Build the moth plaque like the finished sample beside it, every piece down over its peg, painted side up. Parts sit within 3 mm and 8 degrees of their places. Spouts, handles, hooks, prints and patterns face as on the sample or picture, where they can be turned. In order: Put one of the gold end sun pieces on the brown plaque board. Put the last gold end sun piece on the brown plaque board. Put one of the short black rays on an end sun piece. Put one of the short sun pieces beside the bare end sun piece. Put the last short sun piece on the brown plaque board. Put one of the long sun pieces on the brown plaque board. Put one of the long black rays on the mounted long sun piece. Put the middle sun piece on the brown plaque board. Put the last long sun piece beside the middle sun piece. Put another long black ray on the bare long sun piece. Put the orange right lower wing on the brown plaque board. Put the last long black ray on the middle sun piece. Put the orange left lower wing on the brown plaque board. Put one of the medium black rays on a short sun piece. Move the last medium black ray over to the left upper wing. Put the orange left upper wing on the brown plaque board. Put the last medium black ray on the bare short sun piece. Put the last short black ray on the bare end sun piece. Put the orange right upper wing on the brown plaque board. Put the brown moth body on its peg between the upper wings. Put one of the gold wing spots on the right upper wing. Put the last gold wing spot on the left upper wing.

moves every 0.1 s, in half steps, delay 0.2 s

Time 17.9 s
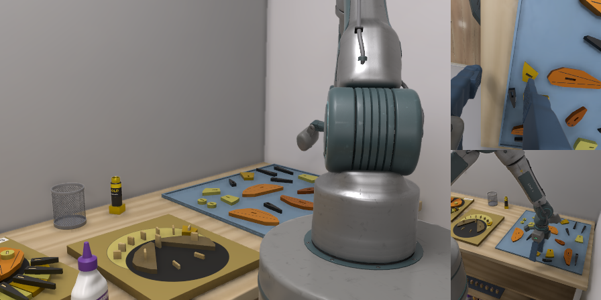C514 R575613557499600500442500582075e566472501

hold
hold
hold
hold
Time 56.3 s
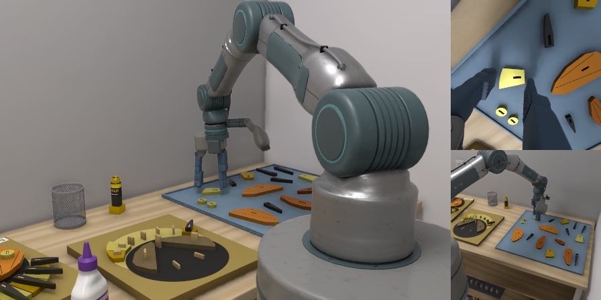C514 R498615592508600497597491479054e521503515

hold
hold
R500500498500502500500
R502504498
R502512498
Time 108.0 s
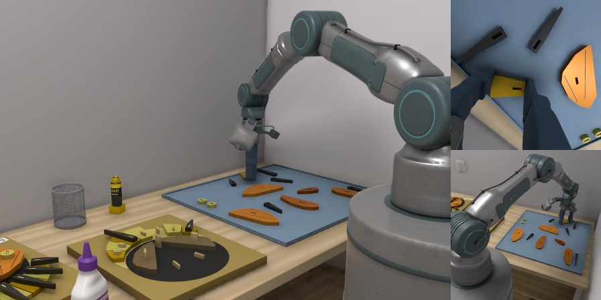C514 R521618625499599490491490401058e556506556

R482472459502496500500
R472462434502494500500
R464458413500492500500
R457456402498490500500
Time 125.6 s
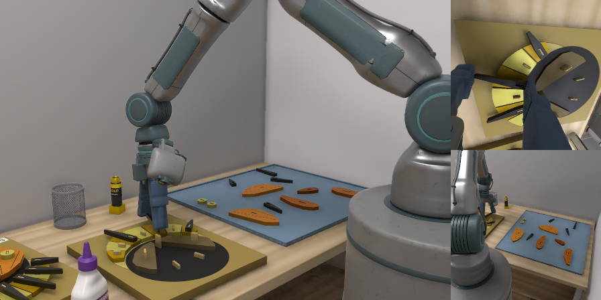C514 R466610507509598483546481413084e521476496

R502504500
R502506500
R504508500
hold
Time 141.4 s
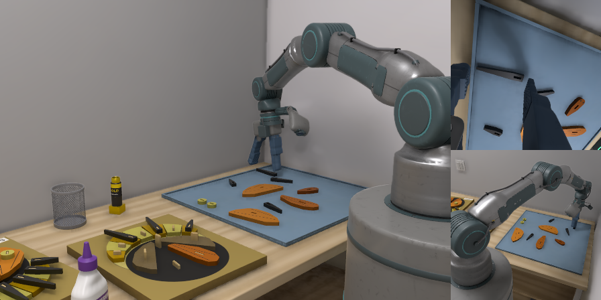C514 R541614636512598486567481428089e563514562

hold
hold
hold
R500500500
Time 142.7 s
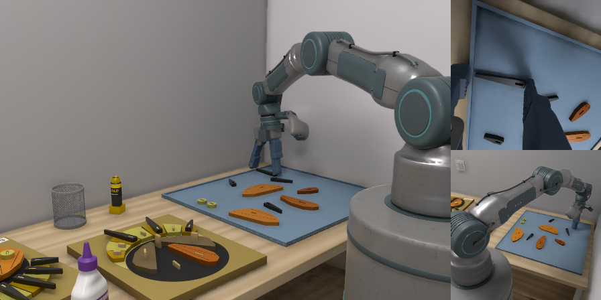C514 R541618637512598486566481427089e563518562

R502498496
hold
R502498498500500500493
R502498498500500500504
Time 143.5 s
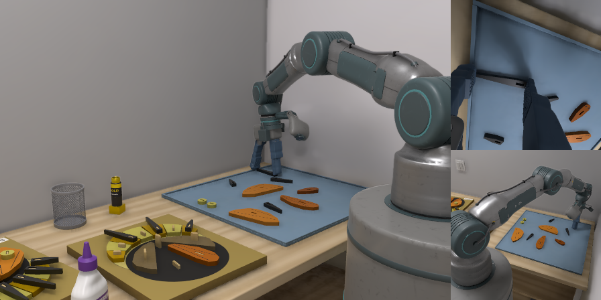C514 R541617637512598486566482428082e563518562

hold
R499496494
R499490494
R495482486
R488470475
R474462454
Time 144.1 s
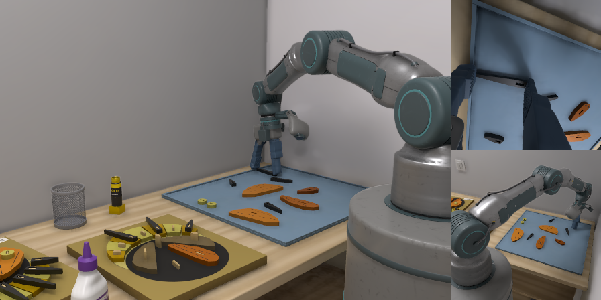C514 R541616636512598486566481428082e563516562

R462458433
R450458416
R443460407
R441468401
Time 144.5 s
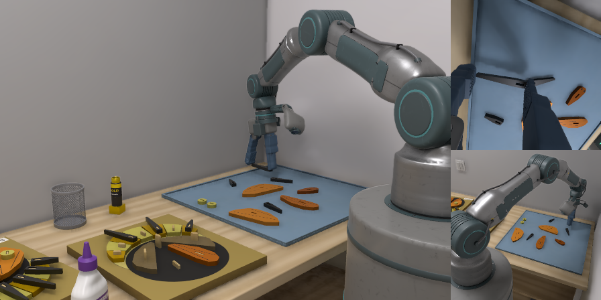C514 R532608623512598487566482427082e559501556

R443478401498498500500
R443486401
R443492403
R443496401
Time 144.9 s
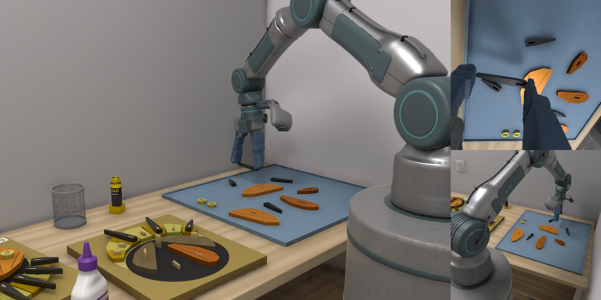C514 R522605606512598487567482428082e553487545

R443498401
R443498401498498500500
R443498403
R443498403
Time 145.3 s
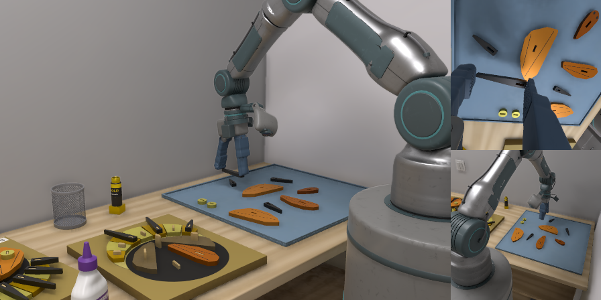C514 R509604584513598487567481429082e547480536

R443498403
R443496403
R443496403
R445498401498498502500
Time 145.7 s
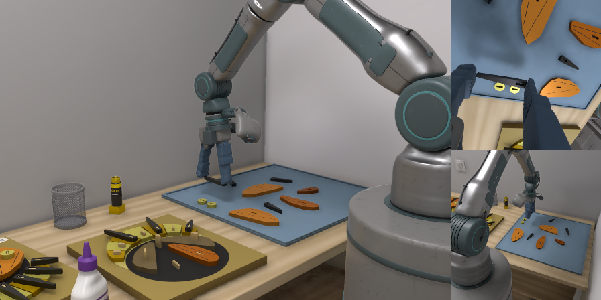C514 R498604567513598487567481429082e540476526

R445498401
R445498403
R443496403
R445496403
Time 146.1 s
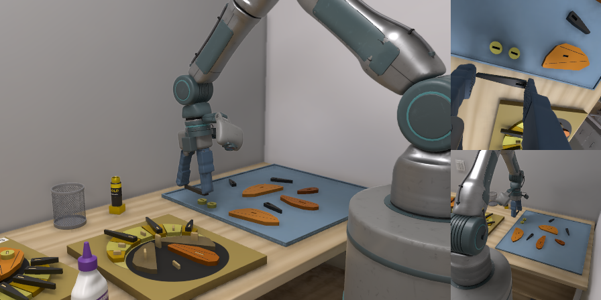C514 R485605545513598487568481429082e533474516

R445496403498498500500
R445498403
R443498403
R445498405
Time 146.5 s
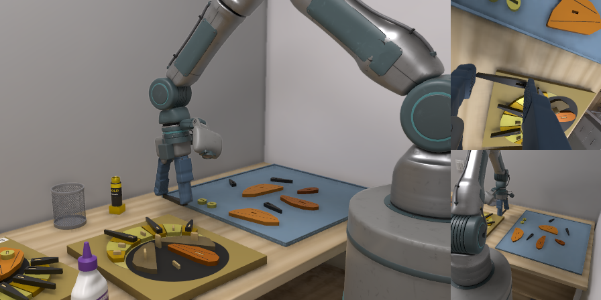C514 R475604528514598486569481430082e527474505

R447500404
R452504414
R461510429498498502500
R473512452
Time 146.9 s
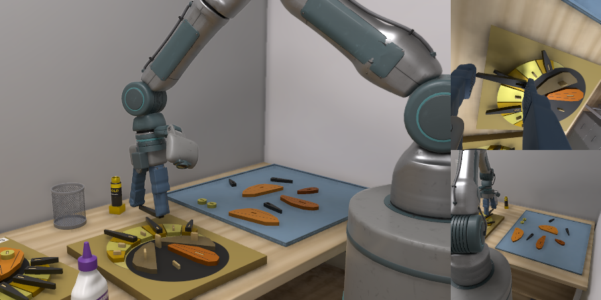C514 R463605508514598486569481430082e521476495

R485512473
R495508488
hold
hold
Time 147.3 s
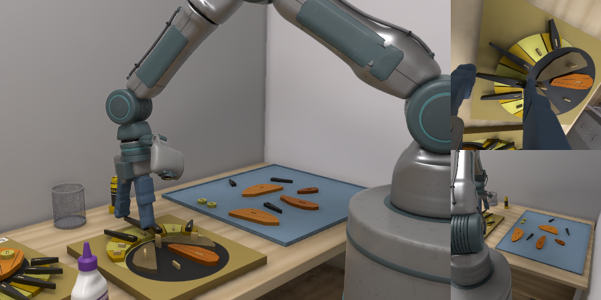C514 R460608503513598486569481431082e518479492

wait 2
R504498498
R504500498
hold
R502502500
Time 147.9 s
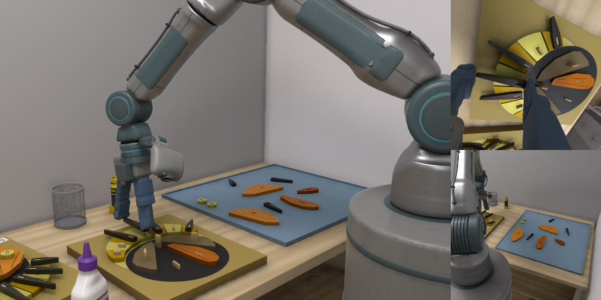C514 R460608503513598486569481431082e518479492

hold
R502502500
hold
R504502500
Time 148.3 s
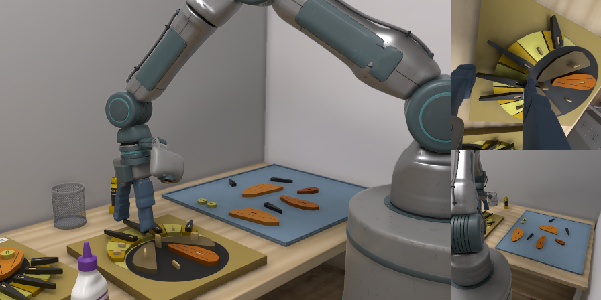C514 R460609503513598486569481431082e517479492

R504504500
R504506500
R502504498
R502502498
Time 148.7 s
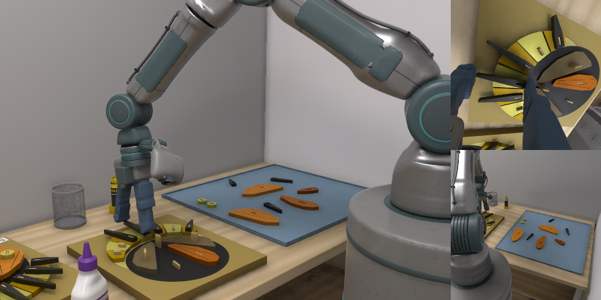C514 R460610503513598486569481431082e517480493

hold
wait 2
R504498500500500500510
R504498500500500500505
hold
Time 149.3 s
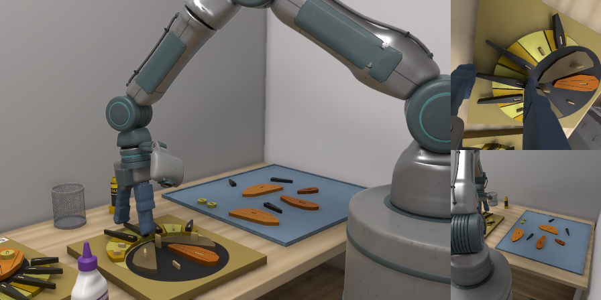C514 R460611503513598486569481431082e517480492

hold
hold
hold
hold
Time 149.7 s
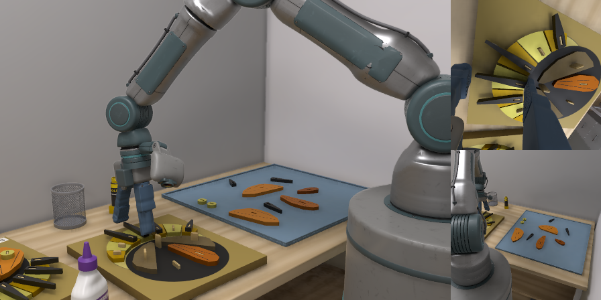C514 R460611503513598486569481431087e517480493

hold
R502492500
R502486500
R502476500
R504468498
R504464498
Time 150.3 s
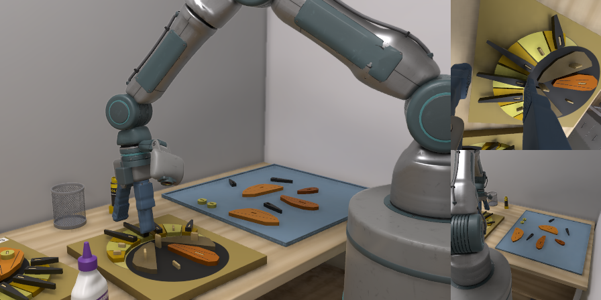C514 R460609503513598486569481431087e517479492

R502470498
R502480500
hold
hold
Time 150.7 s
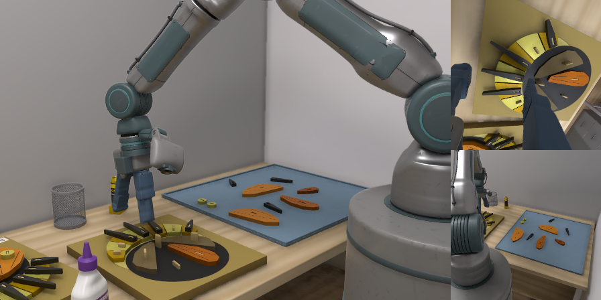C514 R460604503513598486569481430087e519476492

hold
B500501500
B498509500
B494524500
B491540500
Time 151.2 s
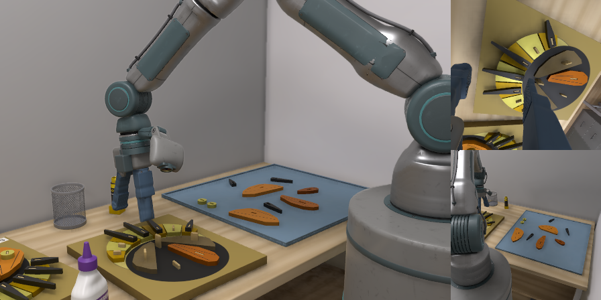C514 R459603502513598486569481431087e519476491

B489549500
B489548500
B491538500
B495521500
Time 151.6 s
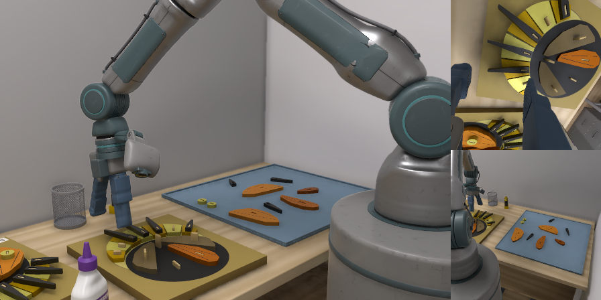C514 R445604490513598486569481431087e506476479

hold
hold
hold
hold
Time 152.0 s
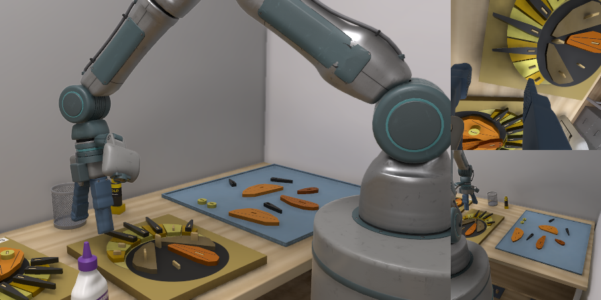C514 R442603488513598486569481431087e502476476

hold
hold
hold
R506492499500504500500
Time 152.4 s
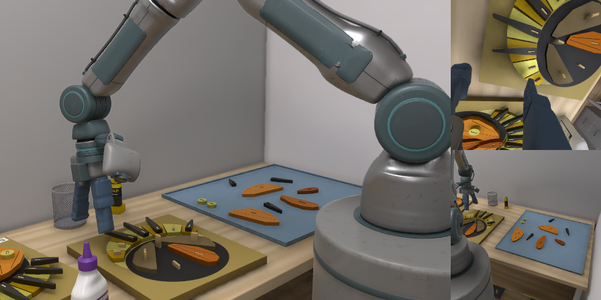C514 R442604487513598486569481431087e502476476

R508488501500510500500
R519482506500528500500
R530480515500546502495
R541484526502568502500
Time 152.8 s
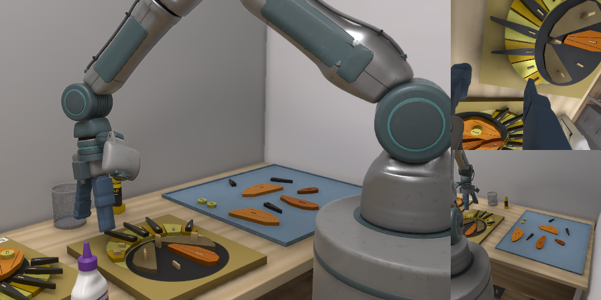C514 R444601488511598484560481422087e503475476

R548490538502586502490
R552494545502596500500
R555496553500598500494
R558496561502600500500
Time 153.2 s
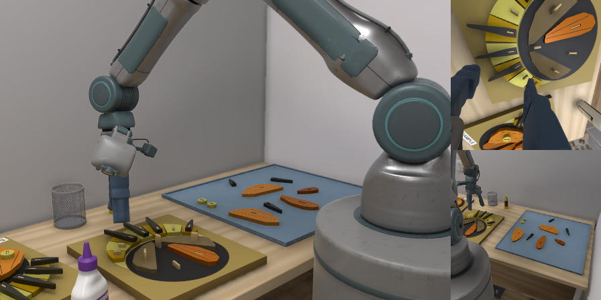C514 R452600494502598482514482403077e511467480

R560498567502600500495
R565498572502600500500
R569498576502598500495
R574496582502598498500
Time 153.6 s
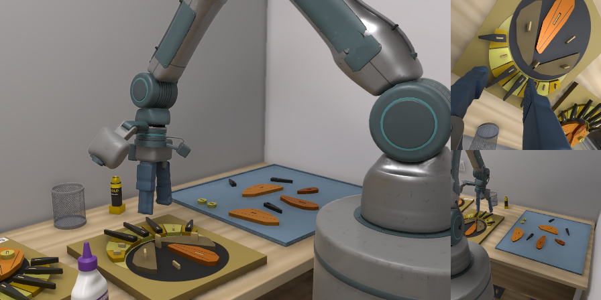C514 R463600507491599486448483416066e521462486

R580498583502600498495
R586498584502600496500
R592498584502600496494
R596498583502598496500
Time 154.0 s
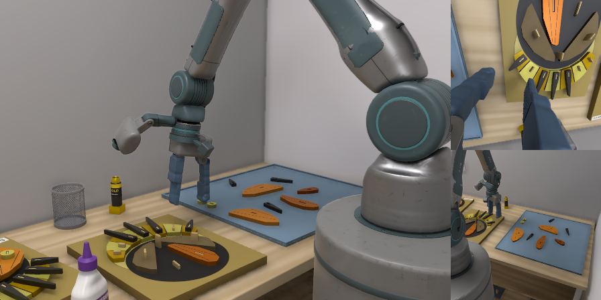C514 R481600526486599496404485477053e530458492

R604498583502598496496
R610498578502600496500
R613498576500600496500
R615498572500600496500
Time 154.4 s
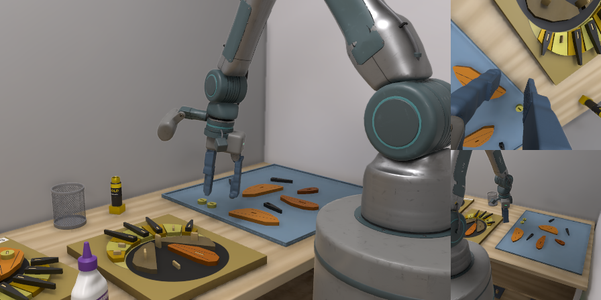C514 R498600540488599504408487536046e540456498

R617500570500598496500
R618504563500598496500
R620510559500600496500
R619520553498600496500
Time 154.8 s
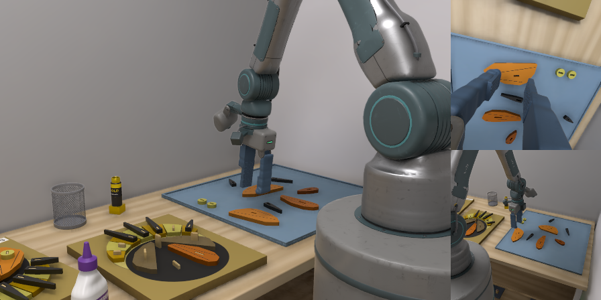C514 R524601555494599509459489591046e550455504

R619528549498600498500
R615536546498598498500
R608540540498594498500
R589538532500578498500
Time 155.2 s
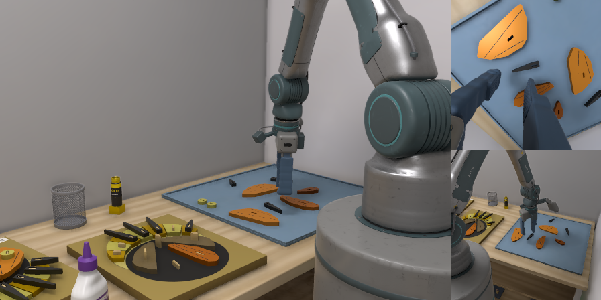C514 R544606564500600509519492598046e559459513

R568532524500560498500
R541524514500538498500
R521516506500520498500
R506506501
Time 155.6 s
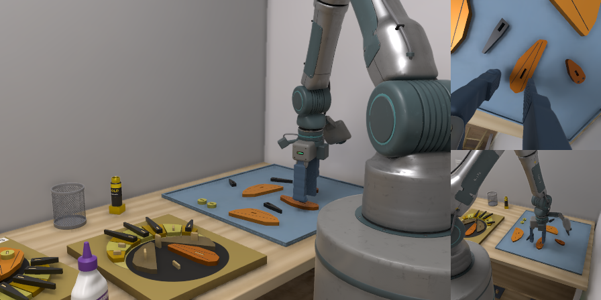C514 R558613569504600506560493580046e565464521

hold
R500498498500500498500
hold
hold
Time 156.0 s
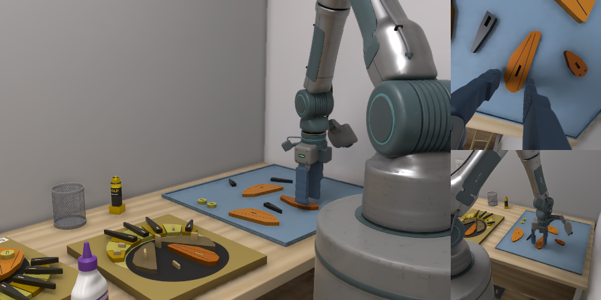C514 R559614569505600506562492578046e565465522

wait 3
R498498496
R495498494
hold
hold
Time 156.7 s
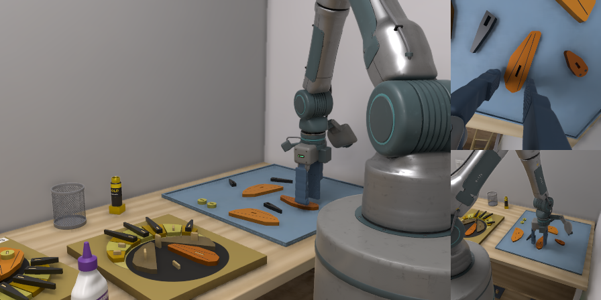C514 R559614569505600506562492578046e565465522

hold
R502498498
R506502499
R506510499
R504516498
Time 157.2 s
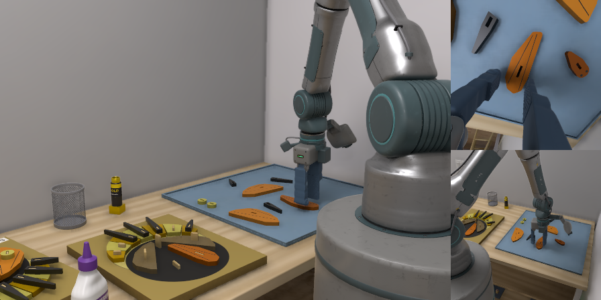C514 R559614569505600506562492578046e565465522

R502516498
R502512498
R500506498
R500502496
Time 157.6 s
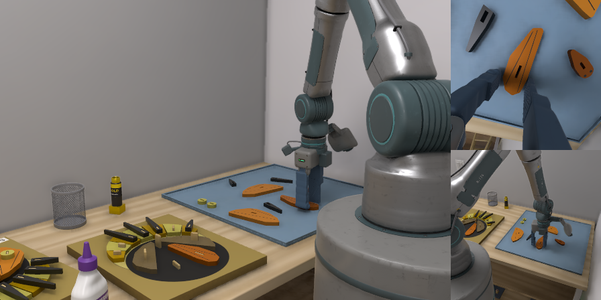C514 R560618569505600506562492578046e565468525

R500498498500500500487
R500498498
hold
hold
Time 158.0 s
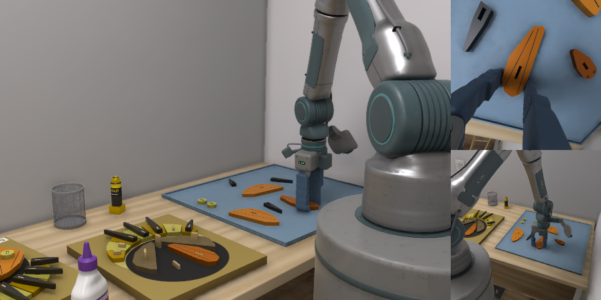C514 R560618569505600506562492578043e565468525

hold
hold
R497494494502496500490
R493486493502488500500
R485476485500472500500
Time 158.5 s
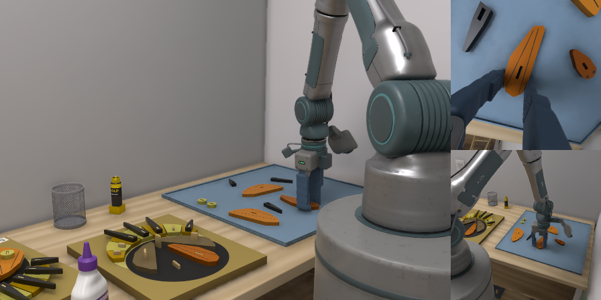C514 R560618569505600506562492578041e564468525

R474466476500456500500
R461460465500436500500
R450456456500420500500
R443458449500410500500
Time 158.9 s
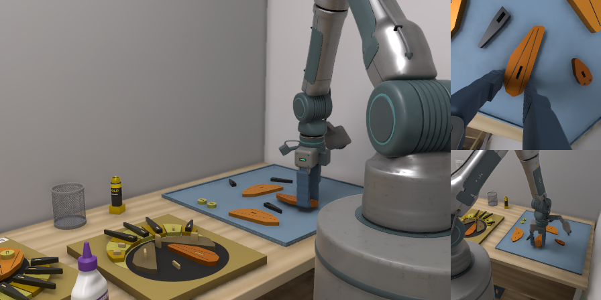C514 R556614566504600507543492590041e563463519

R441460445500406500500
R442468441500404500500
R442476439500404500500
R444488437498404500500
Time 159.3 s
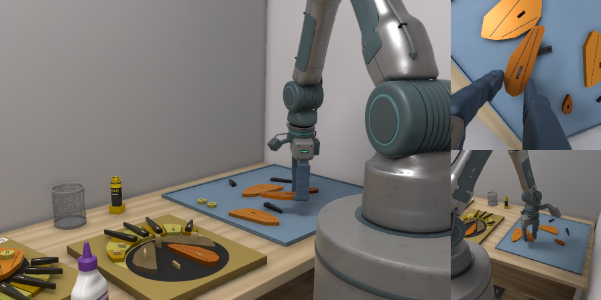C514 R545606557499600509482491598041e559456509

R444494435498404500500
R446498433498404502500
R449498428498404502500
R453500428498406500500
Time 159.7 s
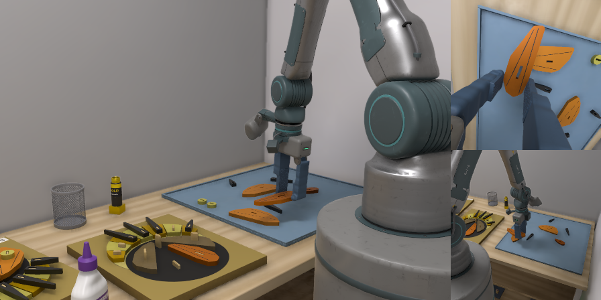C514 R534604544495600506425492565041e554453503

R455498426498406500500
R457498426498404500500
R461498425498404500500
R463500427498404500500
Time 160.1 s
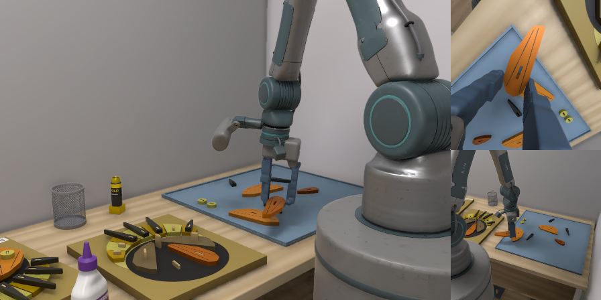C514 R524604529493600501400493497041e549452497

R467500429498404500500
R469498431498404500500
R471498430498404500500
R474498432498404500500
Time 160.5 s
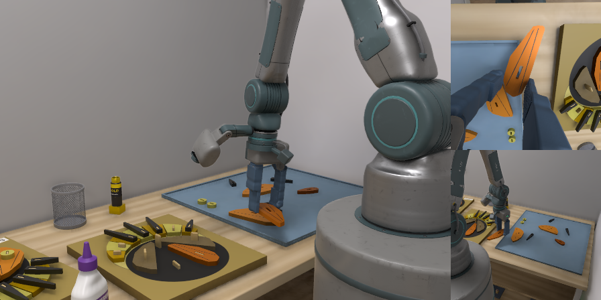C514 R517604516494600496419493442041e544451492

R476498436500406500500
R478498440500406500500
R479498442500404500500
R479498446498404498500
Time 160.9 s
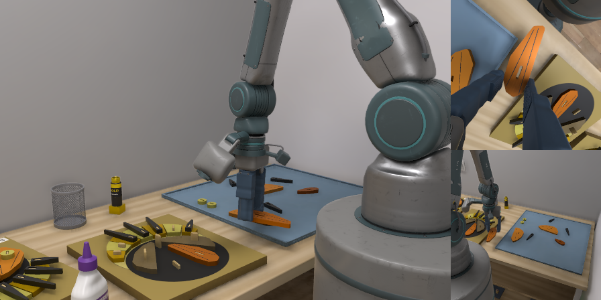C514 R511604502498600493479493402041e539451485

R479498448500406498500
R477498452500406500500
R478496454500404500500
R476496456500404500500
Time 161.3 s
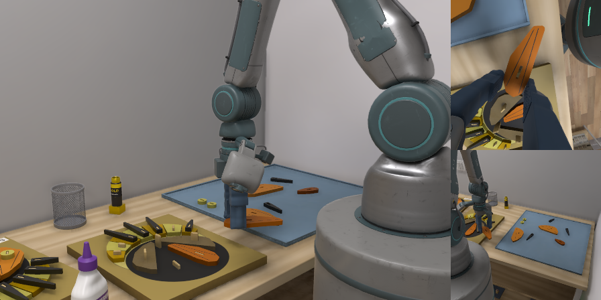C514 R507604493503600494537493407041e534451479

R474498458500406500500
R470498459500406500500
R468498461500406498500
R464498463500406500500
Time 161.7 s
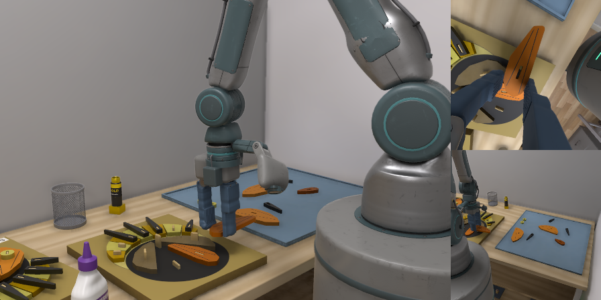C514 R502604484507600497586493450041e530452472

R464502463500406500500
R460506463500408500500
R460514463500410500500
R465520469500424500500
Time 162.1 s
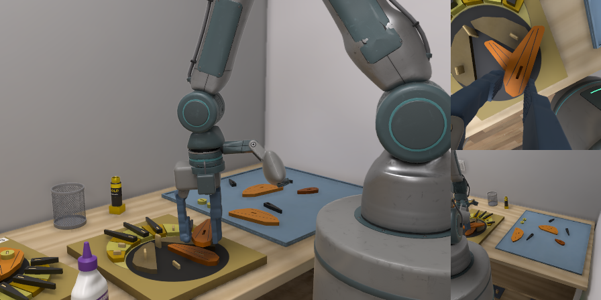C514 R493605476508600502597492521041e525453466

R474522476500442502500
R483518486500464502500
R491512491500480502500
R500506496
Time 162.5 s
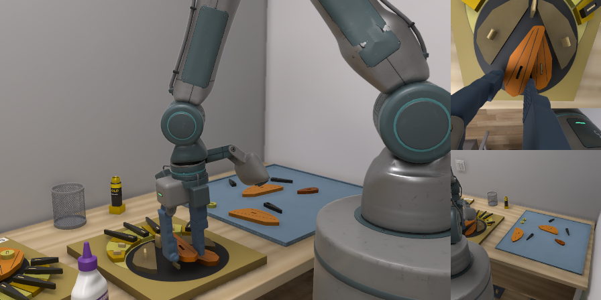C514 R487609472507600505581491559041e519457462

hold
hold
hold
hold
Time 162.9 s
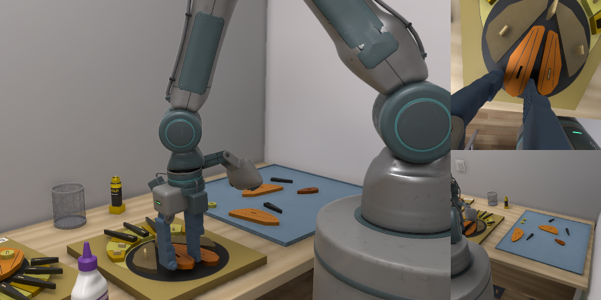C514 R487611471506600506577492563041e518458462

hold
hold
R504498502
hold
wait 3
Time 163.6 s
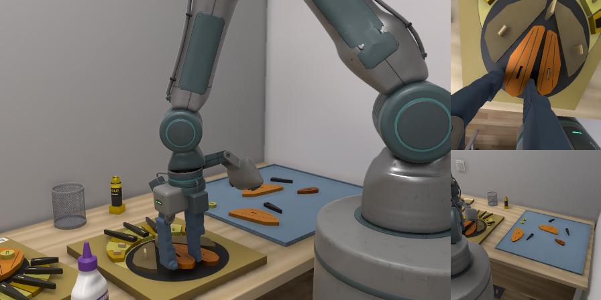C514 R487611471506600506577492563041e518458462

R502500500
R500504502500498498500
R500506502
R500506500
hold
R502502498
